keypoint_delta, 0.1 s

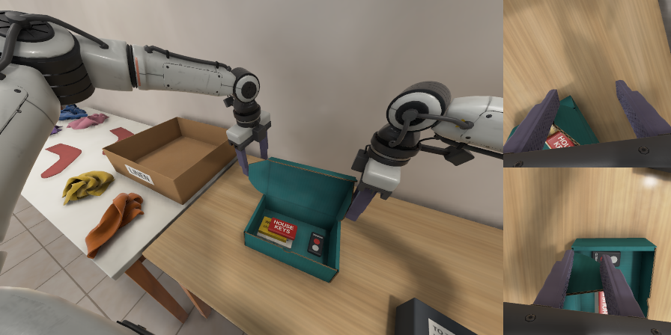R 258 340 271, 4 100 6, -56 7 -83, 38. L 13 337 456, 13 98 18, 67 -22 71, 80. Base. Camera 510, 0 61 79, 100 0 0

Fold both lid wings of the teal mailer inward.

R497502500491504494493497482 L500500499497501498503499504 B500500500
